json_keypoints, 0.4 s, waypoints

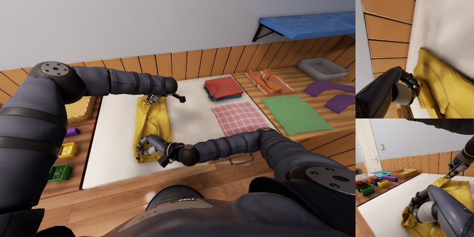R 343 102 838, -2 75 -66, 92 27 28, 0, tips 18 45 122, 24 56 125, 7 53 124, -10 43 56, -22 42 51. L 604 49 862, -1 65 -76, -99 11 11, 0, tips 17 -45 122, 23 -57 125, 5 -52 123, -10 -43 56, -22 -42 51. Base. Head -11 53. Camera 123 -15 1332, 59 -12 -80, -20 -98 0
{"right": {"points": [344.9, 11.9, 917.1, 333.5, 99.1, 834.7, 351.9, 104.5, 840.3], "thumb": [17.8, 45.3, 122.2], "index": [24.2, 56.3, 125.2], "middle": [7.0, 53.1, 124.4], "ring": [-10.2, 43.1, 55.9], "little": [-21.9, 41.9, 50.8]}, "left": {"points": [605.3, -29.3, 953.1, 593.8, 49.8, 863.1, 613.5, 47.6, 860.8], "thumb": [17.1, -44.8, 121.9], "index": [22.7, -57.5, 125.2], "middle": [4.6, -52.2, 123.3], "ring": [-10.0, -43.0, 55.9], "little": [-21.8, -41.6, 51.1]}, "base": [0.0, 0.0, 0.000], "head": [-0.199, 0.931]}

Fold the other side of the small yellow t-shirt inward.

{"right": {"points": [344.5, -0.9, 893.2, 333.4, 96.6, 823.2, 351.8, 101.2, 829.6], "thumb": [18.0, 65.2, 111.9], "index": [21.2, 42.5, 119.3], "middle": [5.5, 42.4, 118.4], "ring": [-10.4, 43.3, 55.8], "little": [-21.4, 41.7, 51.3]}, "left": {"points": [605.2, -43.4, 920.1, 594.2, 43.1, 837.0, 613.7, 40.0, 833.6], "thumb": [18.3, -63.8, 112.3], "index": [21.0, -43.7, 119.9], "middle": [5.7, -44.0, 119.3], "ring": [-10.1, -42.6, 55.8], "little": [-21.4, -41.6, 51.1]}}
